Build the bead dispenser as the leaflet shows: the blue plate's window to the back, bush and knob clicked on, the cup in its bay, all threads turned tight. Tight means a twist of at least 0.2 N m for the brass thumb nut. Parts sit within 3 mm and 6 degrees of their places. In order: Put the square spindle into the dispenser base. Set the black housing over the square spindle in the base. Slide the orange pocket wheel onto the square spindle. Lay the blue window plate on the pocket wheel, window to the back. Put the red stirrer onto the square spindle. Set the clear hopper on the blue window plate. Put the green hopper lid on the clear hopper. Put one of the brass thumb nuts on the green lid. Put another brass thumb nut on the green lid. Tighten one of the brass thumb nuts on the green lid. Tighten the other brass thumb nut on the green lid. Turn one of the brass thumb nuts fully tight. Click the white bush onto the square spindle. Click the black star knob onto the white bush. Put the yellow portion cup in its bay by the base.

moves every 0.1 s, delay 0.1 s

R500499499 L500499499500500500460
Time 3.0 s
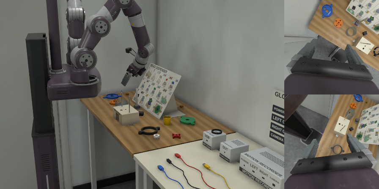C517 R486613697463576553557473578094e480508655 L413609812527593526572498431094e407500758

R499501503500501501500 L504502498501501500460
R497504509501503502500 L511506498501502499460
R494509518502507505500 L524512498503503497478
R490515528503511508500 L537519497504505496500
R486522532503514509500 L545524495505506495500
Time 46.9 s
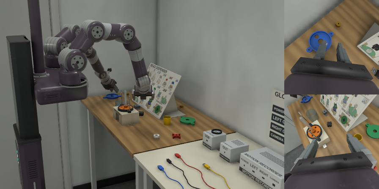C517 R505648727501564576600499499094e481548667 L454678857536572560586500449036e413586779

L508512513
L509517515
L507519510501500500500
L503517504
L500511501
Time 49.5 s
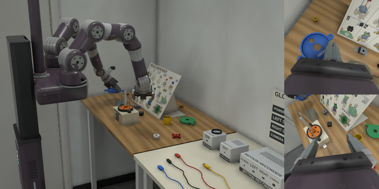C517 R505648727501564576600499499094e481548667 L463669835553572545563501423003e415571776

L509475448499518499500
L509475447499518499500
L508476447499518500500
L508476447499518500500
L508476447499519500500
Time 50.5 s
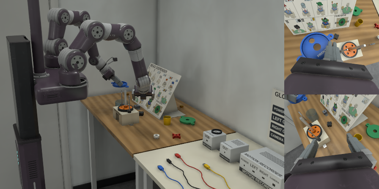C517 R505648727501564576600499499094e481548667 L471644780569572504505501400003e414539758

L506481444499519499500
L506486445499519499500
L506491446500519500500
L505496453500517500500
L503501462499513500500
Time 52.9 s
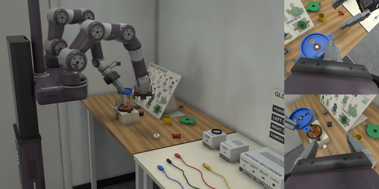C517 R505648727501564576600499499094e480548667 L475644742563571469459497409003e422537747

L499505499
L499505499
L499503500
hold
hold
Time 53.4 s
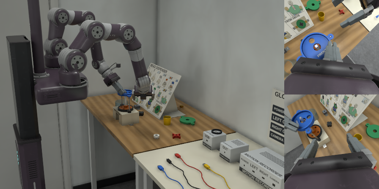C517 R505648727501564576600499499094e481548667 L475647742563571469459497409003e423539748

hold
hold
L499501498
L499503498
L499504499
L499504499
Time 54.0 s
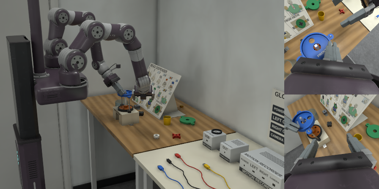C517 R505648727501564576600499499094e481548667 L475648742563571469459498409003e423540748

L499504499
L499505499
L499508499
L499514499
L500521499
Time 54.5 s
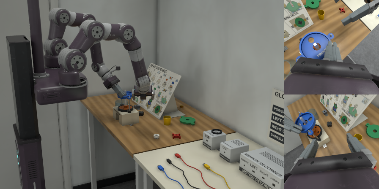C517 R505648727501564576600499499094e481548667 L475652742564571470459498409003e424543749

L500524499
L500524499
L499522499
L499517499
L499513499
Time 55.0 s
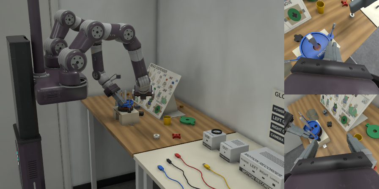C517 R505648727501565576600499499094e480548667 L475664742563571469459497409003e427555751

L500509499
L500505499
L500502499
hold
hold
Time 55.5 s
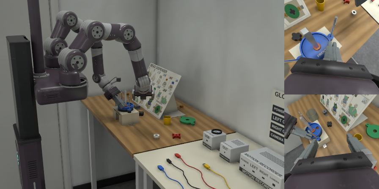C517 R505648727501564576600499499094e480548667 L475668742563571470459498409003e428559752

hold
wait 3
R500499499500500500480 L499500499500500500515
hold
L500500500
hold
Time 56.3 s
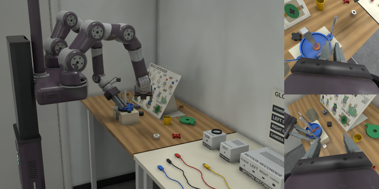C517 R505648727501564576600499499074e481548667 L475668742563571469459498409018e428559752

R501501497500502500500 L500496500
R506504493500504500500 L500490500
R514509486499508500500 L499479499
R523515477498513500500 L499466498
R528519472498517500500 L499458498
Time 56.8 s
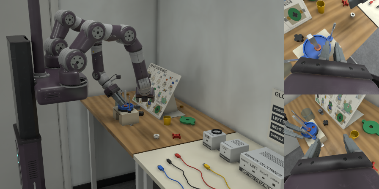C517 R510652723508565575600500490074e482550666 L475662742563571470459498409018e427555751

R531521469498518500500 L500456498
R532522468498519500500 L500459496499499499500
R533522468497519501500 L499464491499496499500
R532522468497519501500 L498467484500493498500
R532522467497520500500 L496467477500491497500e485473472
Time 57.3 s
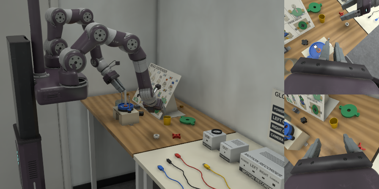C517 R525662708528568568592501462074e486559659 L475643740565571472462498408018e421535745

R531521467498519500500 L495470476500491496500e487475473
R530520468498518501500 L496476480500492497500
R527519471498517501500 L497482485500493498500
R522515477498514500500 L498489490499496498500
R516511484498511500500 L498494495499498499500
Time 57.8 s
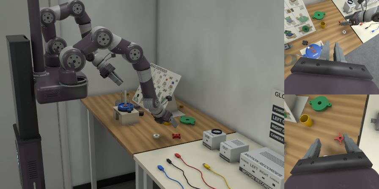C517 R542675690547571552573501432074e491569653 L473628730572567484478501402018e412523731

R510506489498507500500
R505503494499504500500
R502500497
R500499499 L499499499
hold
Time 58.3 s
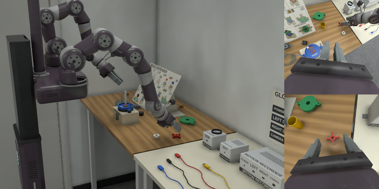C517 R547678686551572547567500426074e491572652 L473627729573567484479500402018e411523729

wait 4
R499499500 L498500500
L498500501
hold
hold
R499499500
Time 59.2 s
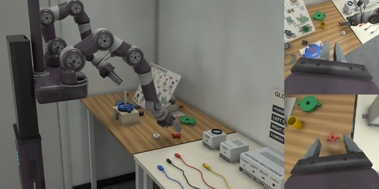C517 R546678686551572546567500426074e491572652 L473627729573567484479500402018e411523730

R499499501
R502502503
R507506506
R511513510
R512517511500500499500
R508518508
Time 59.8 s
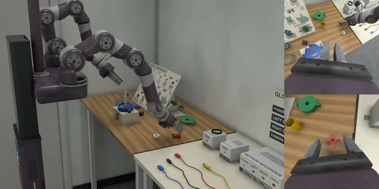C517 R550681689551572547567500426074e492577653 L473627729573567484479500402018e411523730

R503516504
R500512501
R499507500
hold
hold
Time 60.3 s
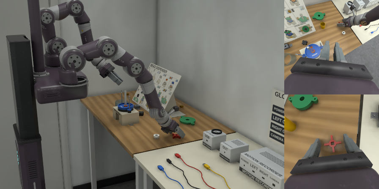C517 R552689691552572546567500426074e492586655 L473627729573567484479500402018e411523730

hold
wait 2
R499499499500500500460
R499499499500500500460
R500499500500500500460
R499499500500500500490
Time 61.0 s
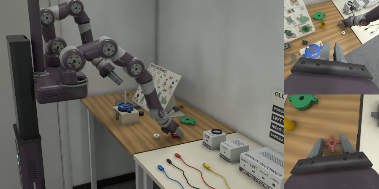C517 R552689691552572546567500426056e492586654 L473627729573567484479500402018e411523730

R499495500500500500490
R499488499500500500490
R500477497500502500500
R501463493500504500500
R500454489500506500500
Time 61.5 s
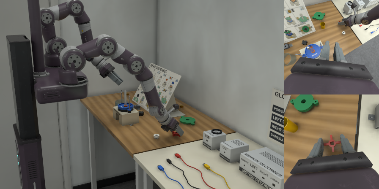C517 R552686691552572546567500425055e492581654 L473627729573567484479500402018e411523730

R500450486500508500500
R501450485500510500500
R502449484500510501500
R501450485500510501500
R501452485499509500500
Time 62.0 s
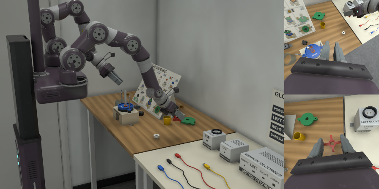C517 R553658683559572538554500416055e488556652 L473627729573567484479500402018e411523730

R501457486499508500500
R501464488500507500500
R501474492500505500500e487482495
R500483495500503500500e488491496
R500490497500502501500e491497497 Le511497505
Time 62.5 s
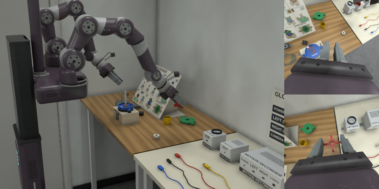C517 R553638677563572529542500409055e480539649 L473627729573567484479500402018e411523730

R500495498e495499499
R500498499e499500500
Re500501500
hold
hold
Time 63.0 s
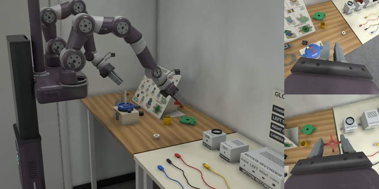C517 R553636676563572528541500409055e477538648 L473627729573567484479500402018e414522731

hold
B498505500
B495513500
B493522500
B490531500
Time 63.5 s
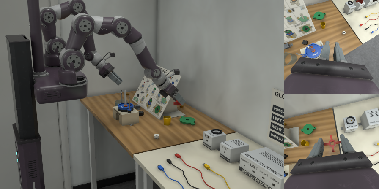C517 R552636677563572528541500409055e475538650 L472627730572567485479500402018e412522733

B487539500
B484546500
B482553501
B480558501
B479562500
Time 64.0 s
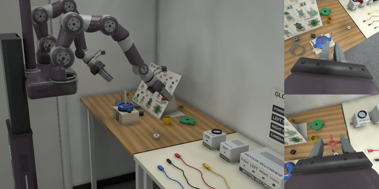C517 R538636692563572528541500409055e460538667 L457627745573567484479500402018e396522750

B478564500
B478566500
B478566501
B478565501
B479562500
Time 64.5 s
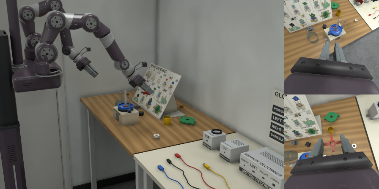C517 R510636722563572528541500409055e435538693 L430627775573567485479500402018e371522776

B480558500
B482551500
B484546500
B487539500
B490531501
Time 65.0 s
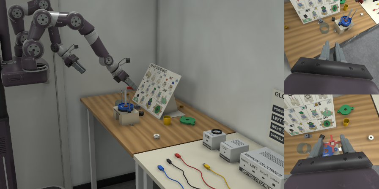C517 R488636745563572528541500409055e413538716 L408627798573567484479500402018e349522799

B493521501
B496513500
hold
L501499497
hold
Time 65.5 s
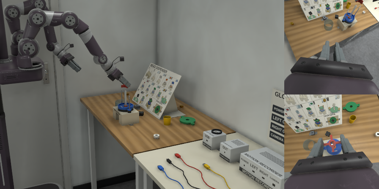C517 R481636753563572528541500409055e406538724 L400627806573567484479500402018e342522807

hold
hold
R496502504 L505501499500502500500
R496506506 L515505496500504500500e516506504
R497508504 L528510491500507499500
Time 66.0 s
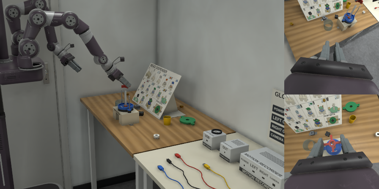C517 R481636753563572528541500409055e406539725 L402627805573567484478500402018e343522807

R499508502 L539513488500511499500
L545514486500513499500
R498501500500500499500 L547515486500513499500
L546515486500513499500
L545514486499512499500
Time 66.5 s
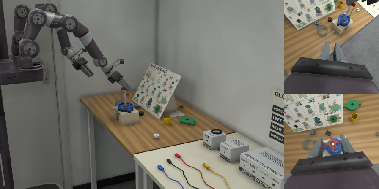C517 R481640754563572528541500409055e404543725 L423635799568566470460500408018e360532809

L546515486499512498500
L547515487500513498500
L545514487500512499500
L542513488500511499500
L536511490500510498500
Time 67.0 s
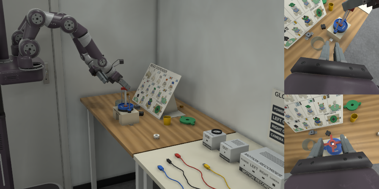C517 R480640754564572528541500409055e403544725 L448644791560565454440499420018e377547810

L528508492500508498500
L519505495500505499500
L511503497
L504500498500501499500
R499499500 L500499499
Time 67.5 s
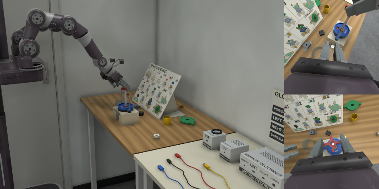C517 R480640754564572528541500409055e403544725 L462649787554565446430500429018e386559809

hold
hold
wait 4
R498499500500500501500
R498500500499500501500
R498501499
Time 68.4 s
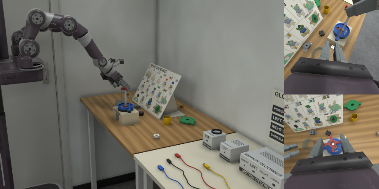C517 R480640754563572528541500409055e403543725 L463649787554564446430500429018e386560809

R499502500
R499503500e499507500 Le502501500
R498504500
R499504500
R499504500
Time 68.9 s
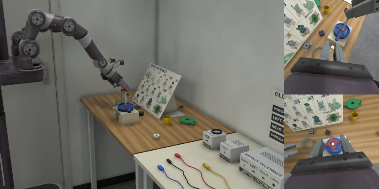C517 R480642754563573528541499409055e403546725 L463649787554564446430500429018e386560809

hold
hold
R499499500
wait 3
R498505500
R498511500
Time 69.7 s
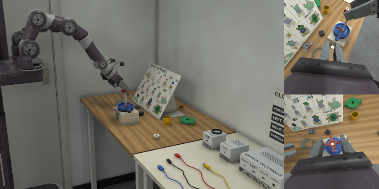C517 R480643754563573528541499409055e403547725 L463649787554564446430500429018e386559809

R499517500
R498522500
R498524500
R498524500
R498522499
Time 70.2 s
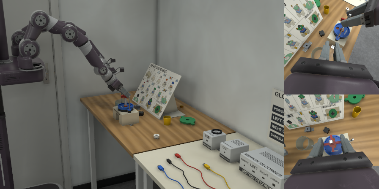C517 R480653754563573528541499409055e403557725 L463649787555564446430500429018e386559809

R498519499
R499515500
R498512500
R498507500
R499504500
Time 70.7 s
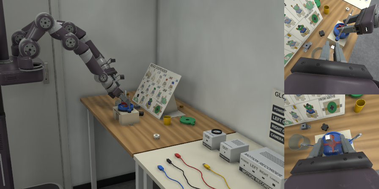C517 R480664754563573528541499409055e403567725 L463649787555564446430500429018e386559809

R499502500
hold
hold
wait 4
R499499500500500500511 L499499500500500500540
L499499500500500500540
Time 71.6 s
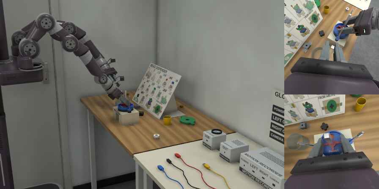C517 R480665754563573528541499409055e403569725 L463649787554564446430500429018e386559809

L499499500500500500540
L499499500500500500536
hold
hold
R498494500 L499500501500499500500
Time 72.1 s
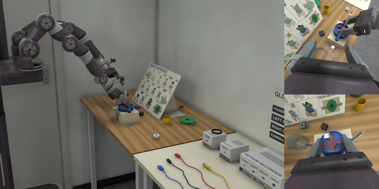C517 R480665754563573528541499409066e403569725 L463649787554564446430500429094e386560809

R499486500 L499504503500496500500
R499473500 L499510507500492499500
R499458500 L499517511500488499500
R500452499 L498522514500485500500
R500456497 L497525515500483500500
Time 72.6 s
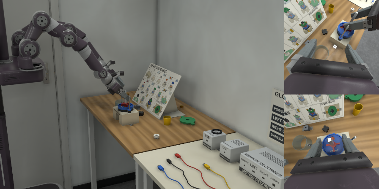C517 R480654754563572528541499409066e401560724 L463653790560564452438500422094e386562809

R502466491500499500500 L498525515500482500500
R504476482500497500500 L499525515500482500500
R507486469501496499500 L499523514500484500500
R509495457502495498500 L498520511501487500500
R510502450502494498500 L498516508501491500500
